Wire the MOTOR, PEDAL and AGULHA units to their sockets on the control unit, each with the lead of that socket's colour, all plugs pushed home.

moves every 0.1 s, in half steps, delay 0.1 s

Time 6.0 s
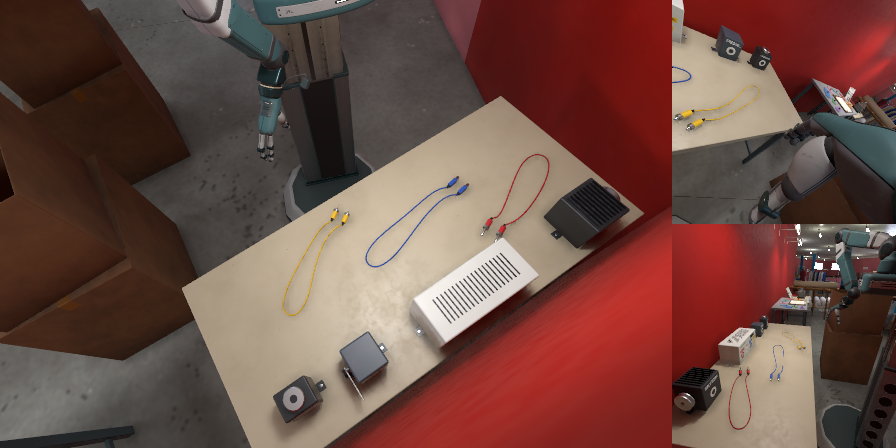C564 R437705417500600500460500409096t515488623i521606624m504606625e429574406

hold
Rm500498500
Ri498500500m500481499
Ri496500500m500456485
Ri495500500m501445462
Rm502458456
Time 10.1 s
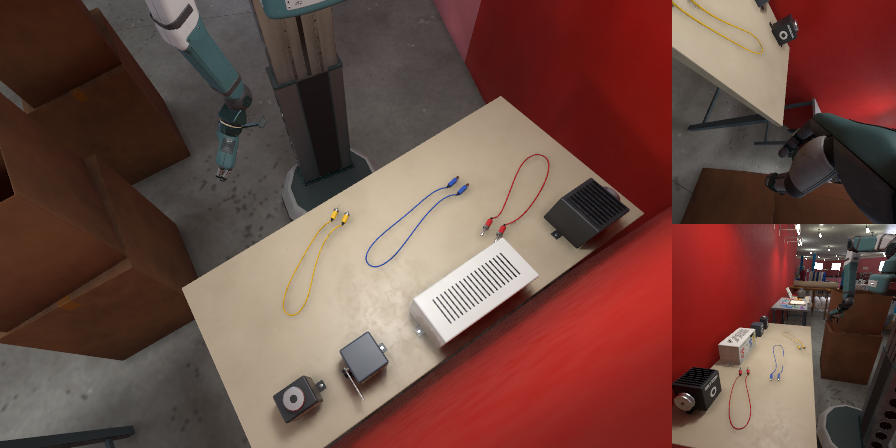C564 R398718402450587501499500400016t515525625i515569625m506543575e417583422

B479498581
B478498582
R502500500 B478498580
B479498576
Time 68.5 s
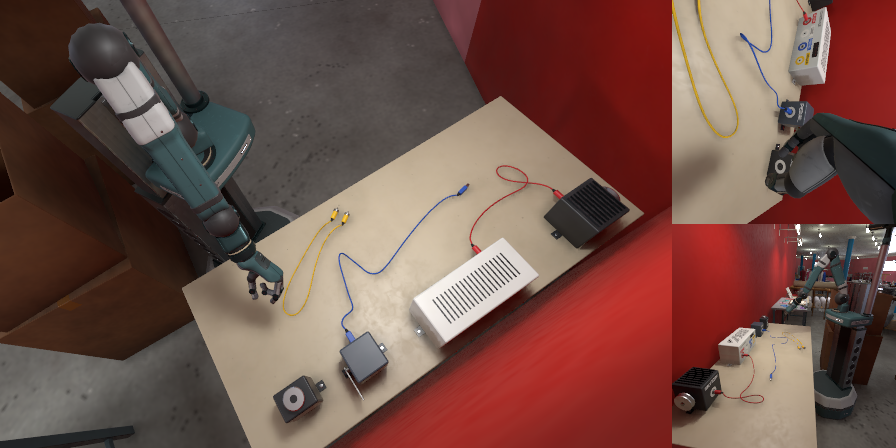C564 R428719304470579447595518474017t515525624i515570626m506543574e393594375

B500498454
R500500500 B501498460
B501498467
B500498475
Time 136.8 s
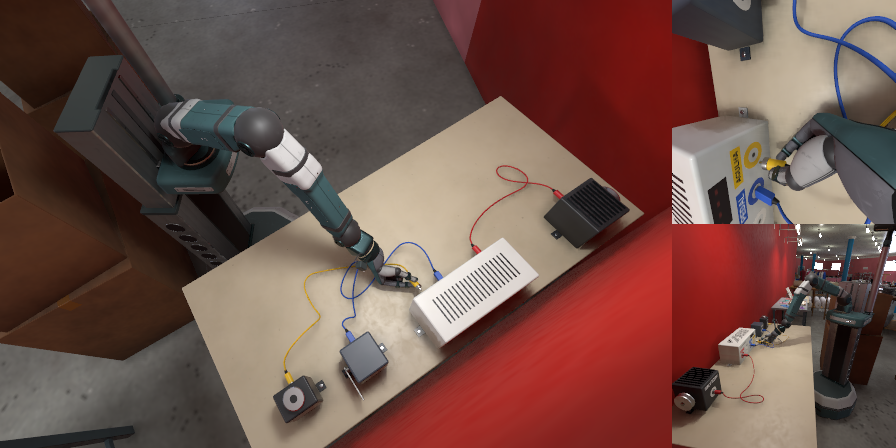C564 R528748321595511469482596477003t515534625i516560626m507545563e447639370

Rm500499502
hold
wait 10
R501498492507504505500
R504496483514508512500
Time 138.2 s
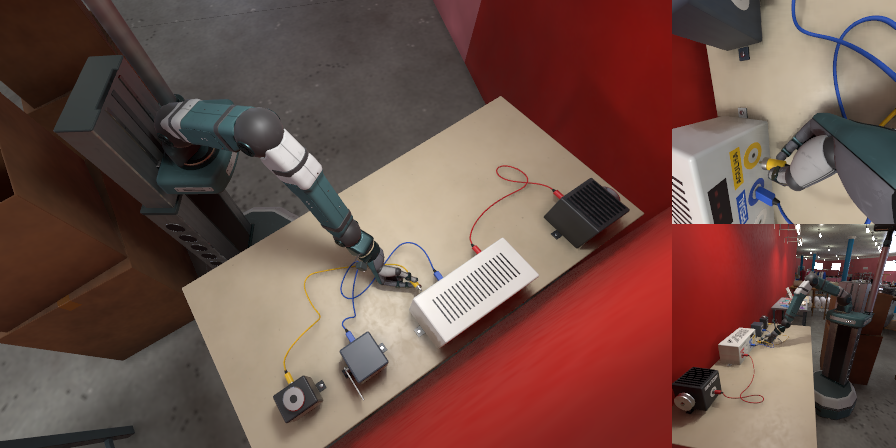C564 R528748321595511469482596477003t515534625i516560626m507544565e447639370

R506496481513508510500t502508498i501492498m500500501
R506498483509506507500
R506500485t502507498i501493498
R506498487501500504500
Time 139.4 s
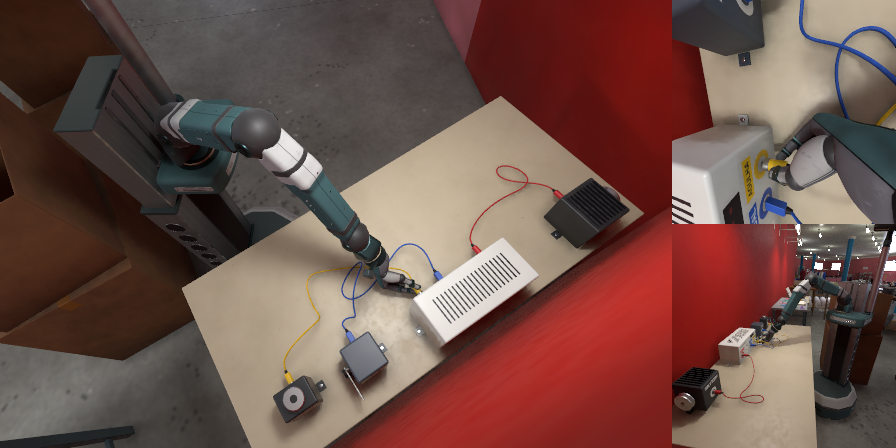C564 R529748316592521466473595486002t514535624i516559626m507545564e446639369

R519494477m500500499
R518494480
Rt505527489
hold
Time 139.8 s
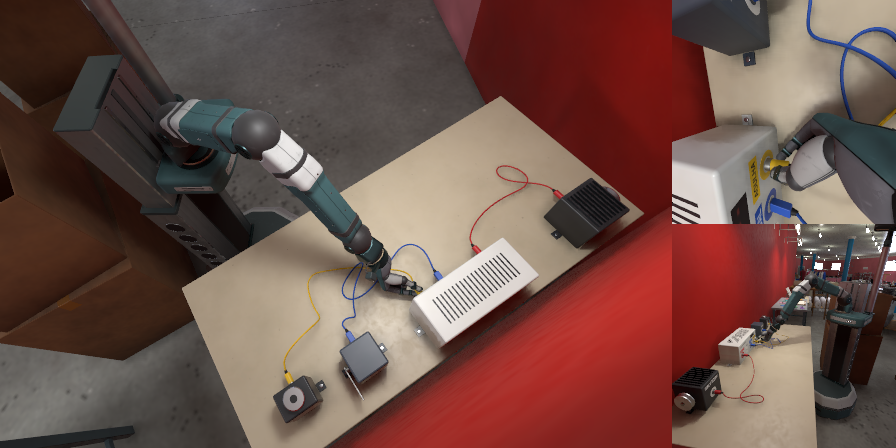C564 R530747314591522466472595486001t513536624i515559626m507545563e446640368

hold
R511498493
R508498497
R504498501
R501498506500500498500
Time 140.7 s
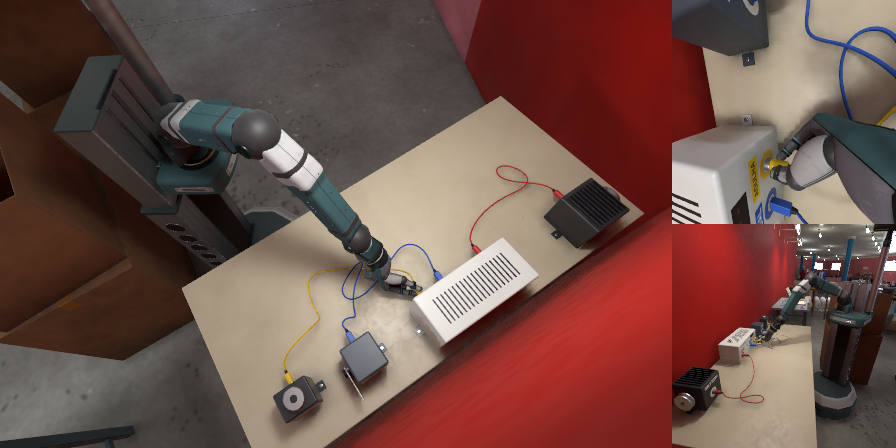C564 R530747315592521466473595486001t513536624i515559626m507545563e446639368

Rt502515495i503484494
R502498502t500501500i500498500
Rt500498500i500502500
Rt500496500i499503500
R493496505t500499499i500500499
R472490514t500498500i500501500
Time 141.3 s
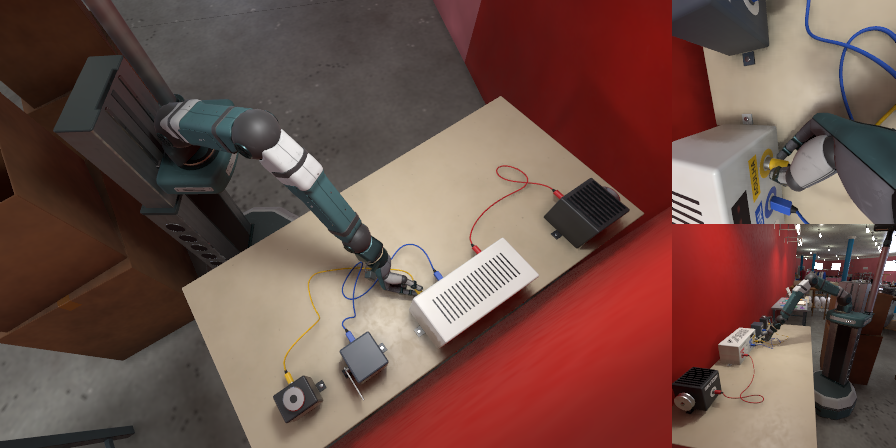C564 R530747315592521466473595486005t513534624i515563626m507545563e446639369

R450474523t501490500i500508499m500499503
R439454528t501489500i500510499m500500504
R429436529493494505500t501491500i500508499m500498505
R413418531479478513500t501490500i500509500m499499507
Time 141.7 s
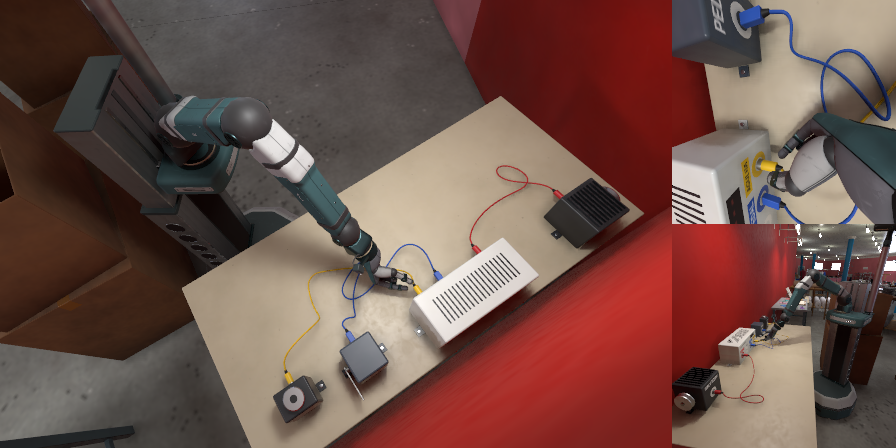C564 R520740320592521466473595485018t514524624i515571625m507544566e439626372

R401414533467464522500t501491500i500508500m499499507
R395426534461456529500t501489500i500509500
R397442533460454531500t500492500i500507500
R403454533460454531500t500494500i500505500
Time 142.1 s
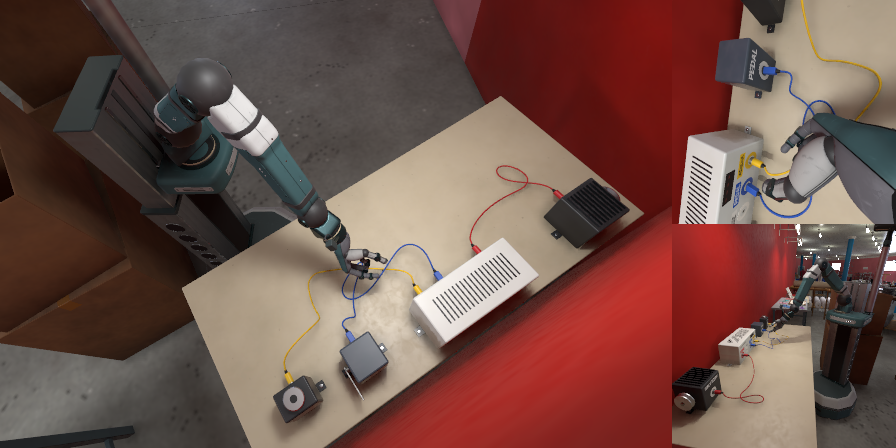C564 R502726326594528481466586461031t515515624i515579625m506543573e427611376

R415462529465460527500
R432474523474472519500
R455486514485484512500
R481494507493492507500
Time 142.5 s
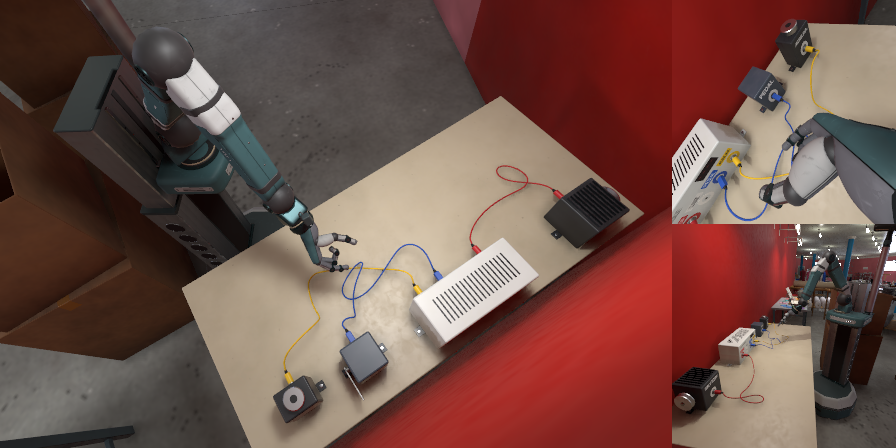C564 R483718333590544498467565431039t515509624i515584625m506543574e413600382

hold
hold
hold
hold
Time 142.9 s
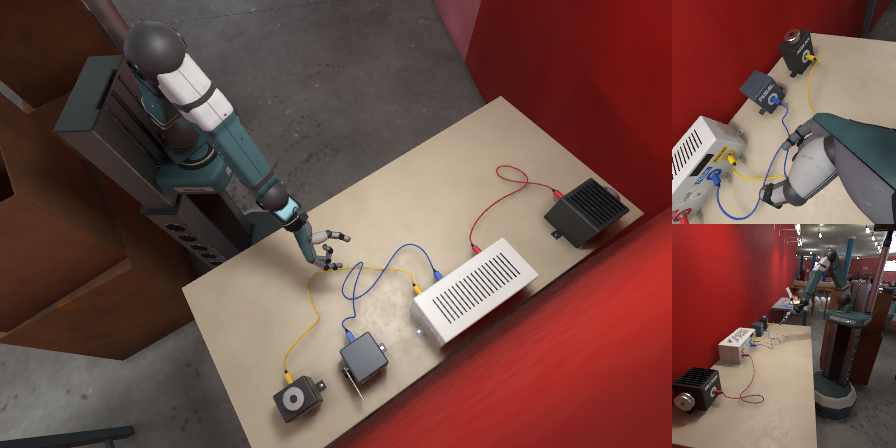C564 R481717334589546499467563429039t515509624i515584625m506543574e412599383

hold
hold
hold
hold
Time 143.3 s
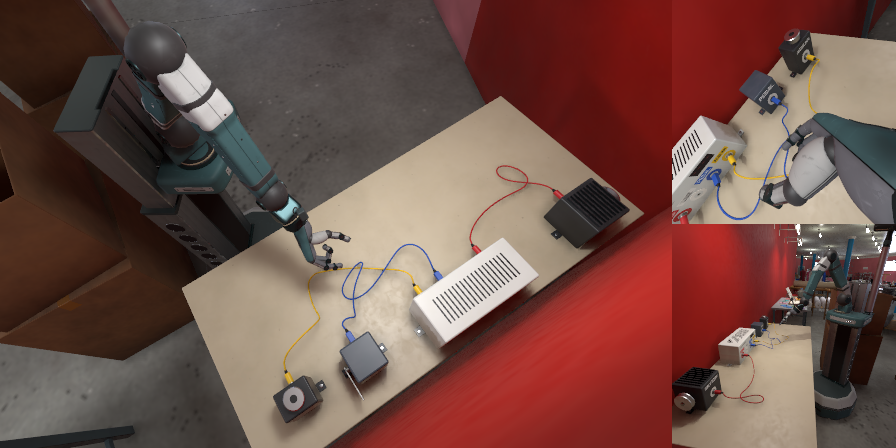C564 R481717334589545499467563429039t515509624i515584625m506543574e412599382

hold
hold
hold
hold
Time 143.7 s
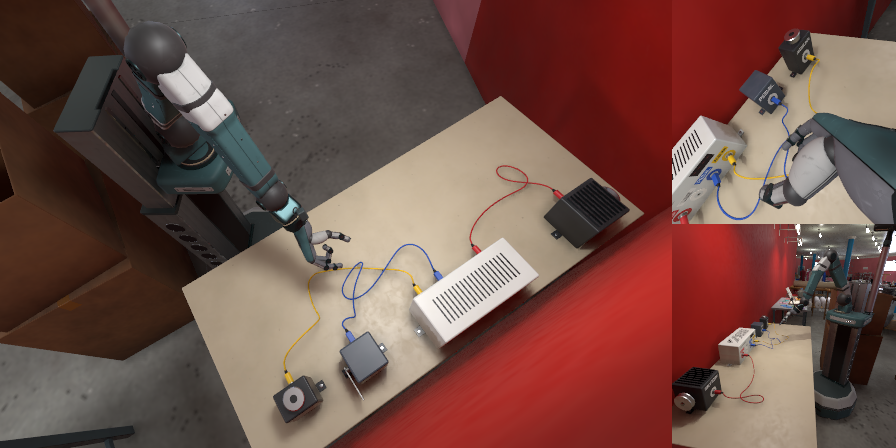C564 R481717334589545499467563429039t515509624i515584625m506543574e412599382

done
